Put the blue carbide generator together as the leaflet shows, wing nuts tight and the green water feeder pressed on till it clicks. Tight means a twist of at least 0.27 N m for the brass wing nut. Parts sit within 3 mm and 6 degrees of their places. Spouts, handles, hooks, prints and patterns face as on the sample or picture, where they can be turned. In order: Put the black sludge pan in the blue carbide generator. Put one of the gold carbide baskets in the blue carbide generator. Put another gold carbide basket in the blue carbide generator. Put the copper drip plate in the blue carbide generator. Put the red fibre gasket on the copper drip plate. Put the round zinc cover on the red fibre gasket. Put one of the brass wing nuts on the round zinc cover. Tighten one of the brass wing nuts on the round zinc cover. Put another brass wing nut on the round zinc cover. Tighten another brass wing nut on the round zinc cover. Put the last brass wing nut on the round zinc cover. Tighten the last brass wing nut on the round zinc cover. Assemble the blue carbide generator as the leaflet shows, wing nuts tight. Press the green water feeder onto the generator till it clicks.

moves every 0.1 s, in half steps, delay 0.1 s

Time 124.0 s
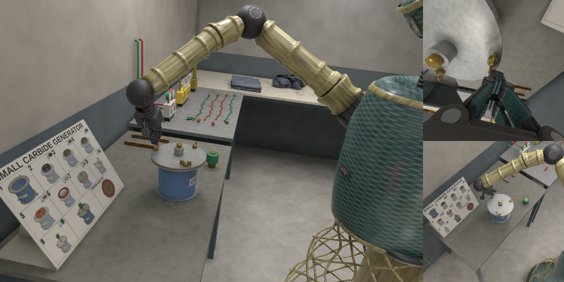C525 R460620502513585551403500526000e535512537

R541500458500488500500e509480491
R514498444500488500500e496492473
R482502449501488498500e484508466
R454502466501488498500
R442500494500488500500
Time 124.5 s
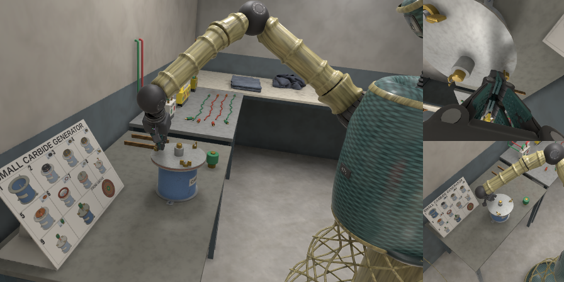C525 R459620491507585553401500513000e534511531

R442500519497488501500
R460502540497488501500
R486502551500488500500e510502537
R517504548502488501500e522490548
R544506537501486503500e531478548
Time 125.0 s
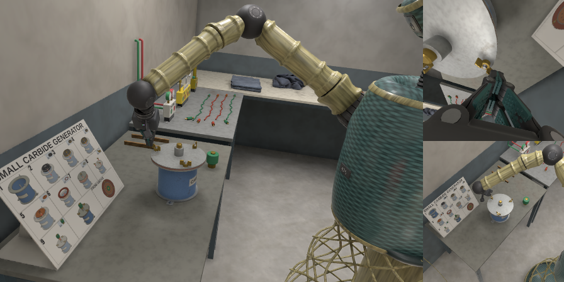C525 R455620501501585552400500502000e535512536

R559506513500486500500e531474535
R559500487500488500500e524474515
R540500460500488500500e509482491
R510500447501488498500e494494474
R479502450501488498500e482508465
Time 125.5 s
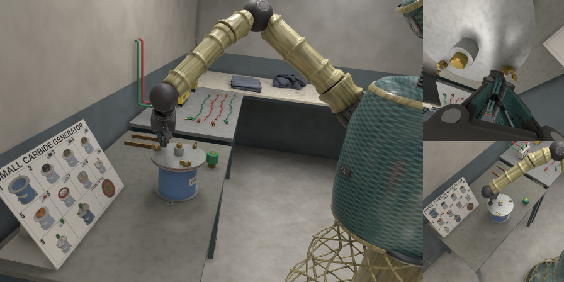C525 R465620496495585552400500491000e539507538

R454502464500488500500e479516468
R442500489498488499500e480520482
R442500514498488499500e486520501
R461502538500488500500e499512522
R486504551501488503500e513500539
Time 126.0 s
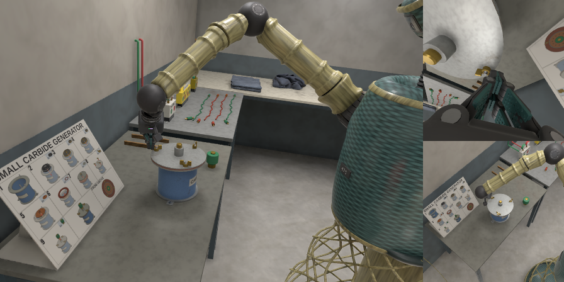C525 R452620496489585551402501479000e535511536

R520506552499488502500e525488550
R546506541500488500500e533480549
R558504515500488500500e531478535
R555500486500488500500e523478517
R535498460502488501500e506486492
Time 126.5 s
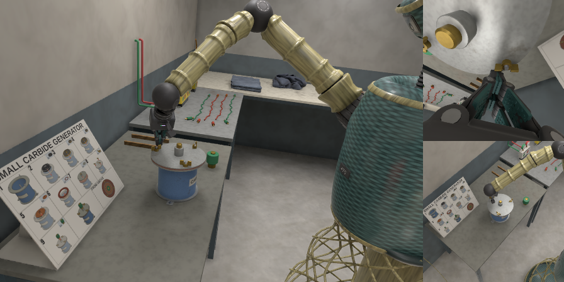C525 R464620500483585549405500467000e542507546

R509500446502488501500
R478502447501488498500
R453500461499488497500
R441500487498488499500e479522489
R444502515499488502500e488522509
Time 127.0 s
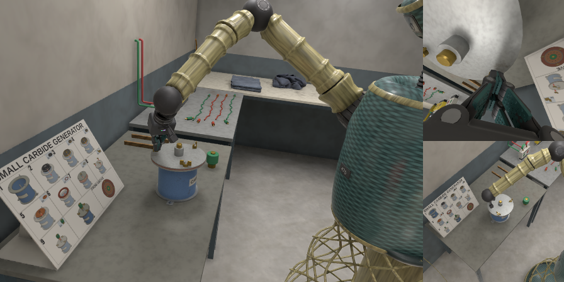C525 R456620491479585548409501458000e538508538

R464504537499488502500e503512529
R487502550498488499500e516506547
R498494538488488493500
R505484516475490487500
R515484497468490483500
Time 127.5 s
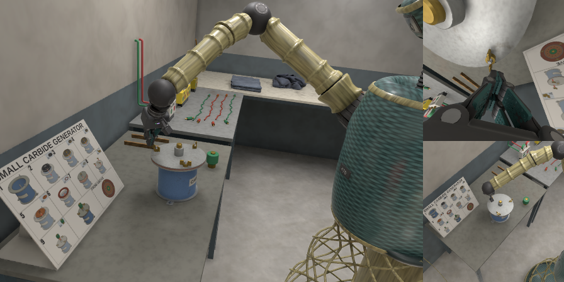C525 R452618499480592534415500447000e542511551

R525492484468490483536
R528500481469490481500
R526506482470488479500e506542557
R518510487471488478500e501550553
R511510492473492479500e498550542
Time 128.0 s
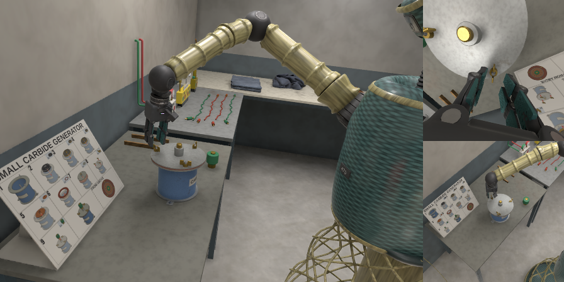C525 R458618495494600508421500439036e544520567

R505506496483496486500
R501502498493498496500
hold
hold
R503502499500494500500
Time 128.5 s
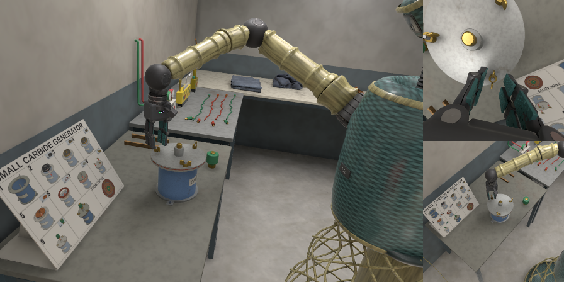C525 R459619494500600500422500438036e544525571

R503508499500488500500
R502510501500484500500
R502512501503482499500
R503512499502484501500
R501510498500490500500
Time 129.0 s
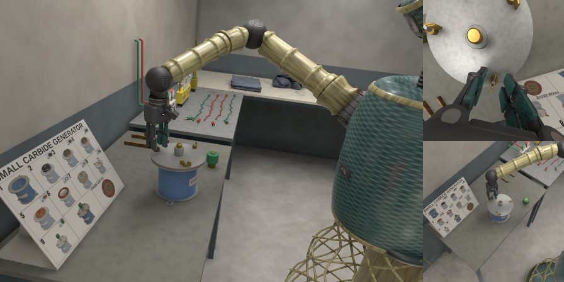C525 R459622494500600500432500427036e544526571

R500506500
hold
hold
R501498498500500500464
hold
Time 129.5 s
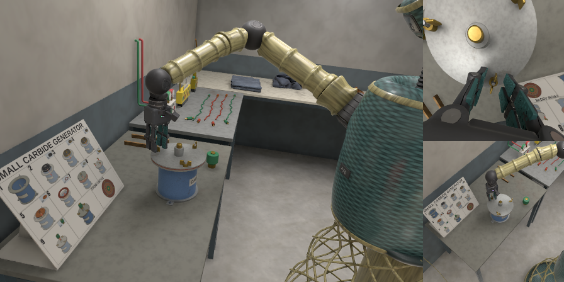C525 R459623494500600500433500426034e543527571

hold
hold
hold
hold
R500500500500518500500
R500500500500552500500e501488494
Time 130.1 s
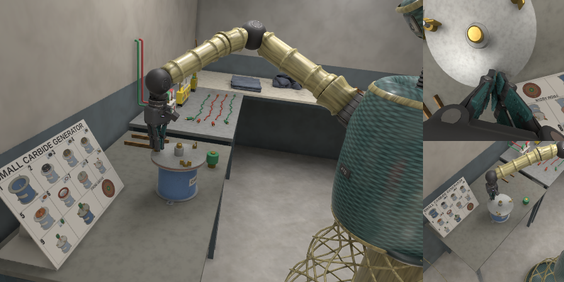C525 R459623494500600500429500430004e543526571

R503500499500576500500
R503500499500582500500
R503500499502584501500e503474481
R503500499502586501500
R504500500503578499500
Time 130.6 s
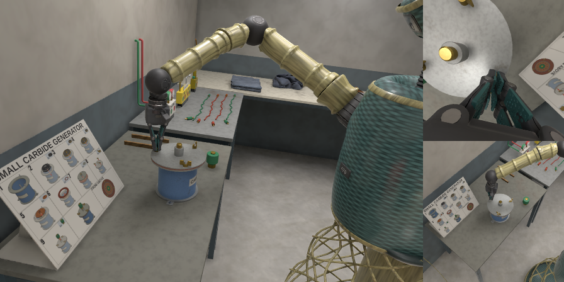C525 R459623494500600499401500488004e544521567

R505500498503566499500
R505498498503546499500e500484484
hold
hold
hold
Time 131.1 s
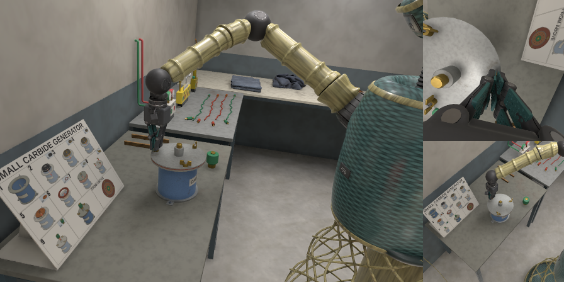C525 R459623494499600499404500529003e545517564

R505498498501538498500
R505498498501574498500
R505498498501586498500e502470467
R505498498501584498500
R505498498501570498500
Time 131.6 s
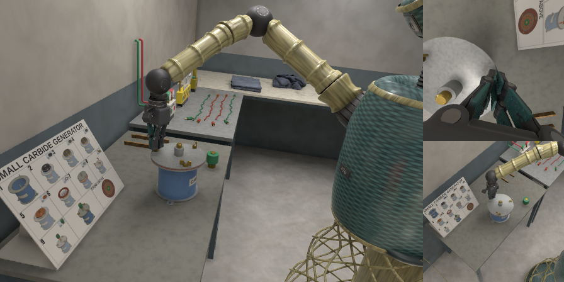C525 R459623494499600500431500573003e545511558

R505498498501554498500e501482480
R505498498501532498500
hold
hold
R505498498499540497500
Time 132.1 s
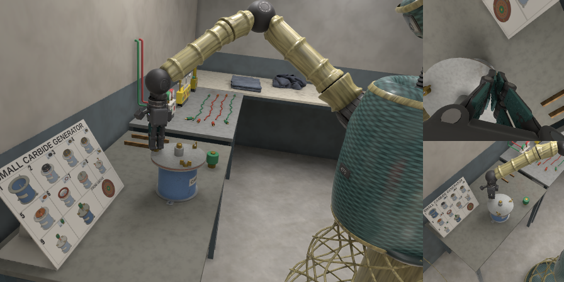C525 R459623494499600500458499591003e546508555

R505498498498574499500
R506498497500574500500e504470463
R506498497501556498500
R506498497501532498500
R506498497500514500500
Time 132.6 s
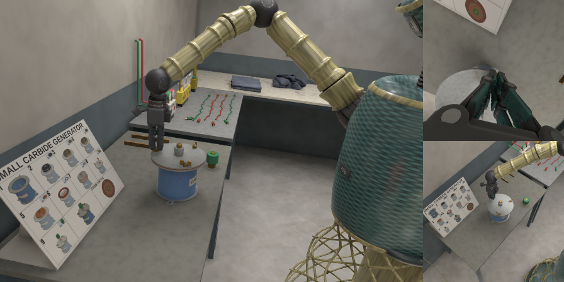C525 R459623495500600500506500600003e546502548

hold
hold
R506498497500506500516
hold
hold
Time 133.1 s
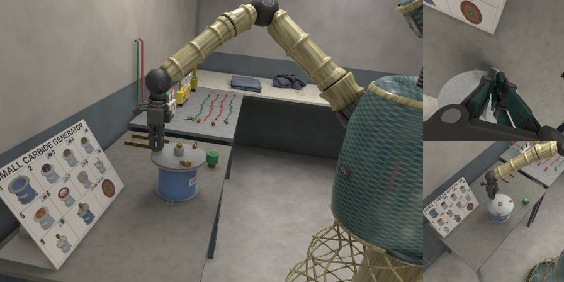C525 R459623494500600500509500600019e547502548

hold
hold
hold
hold
R500484500
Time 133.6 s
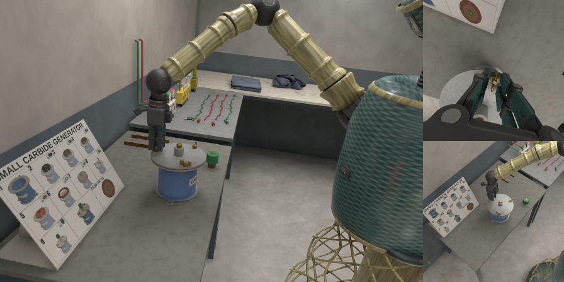C525 R459623494500600500510500600022e547502547

R500468500500498500500
R503452499500490500500
R504444500501482498500e519492519
R510442503501472498500
R517446507500466500514
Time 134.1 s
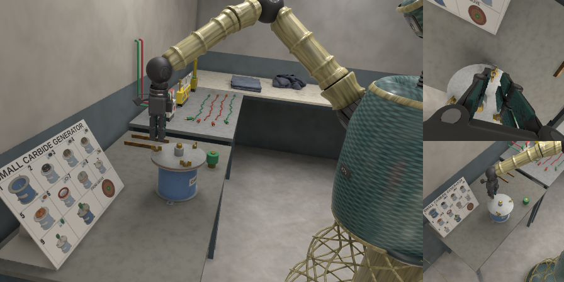C525 R461609495500600500493500600022e552499551

R526456507500464500500
R532464508500464500500
R536476513501464498500
R540486515501464498500e527504546
R543494514500464500500
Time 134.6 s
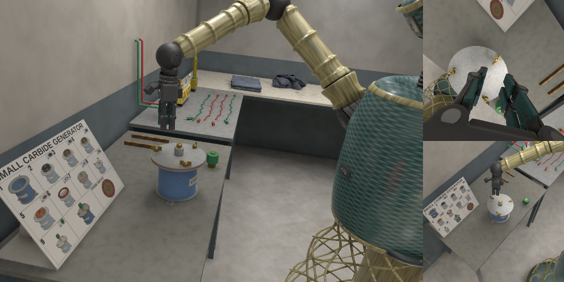C525 R469602498500600501462499593036e560497562

R543500514498464499500
R543504514501464498500
R541508513501464498500
R541510513501464498500
R540514515501464498500e518518542
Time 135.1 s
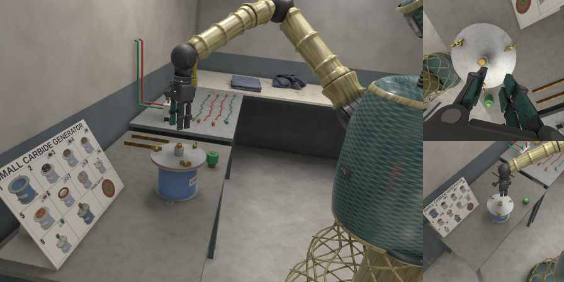C525 R481603502500600500433500574036e566499573

R540518515500464500500
R538522514500464500500
R539528512500464500500
R537534511501464498500
R529538509501468498500e501530528
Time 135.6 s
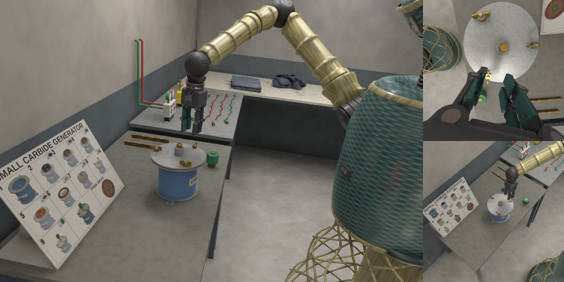C525 R492610506500600500411499546036e571504583

R518542505500474500500e496530520
R508536502498484499500
R504526500501492498500
R501512498500496500500
R501504498
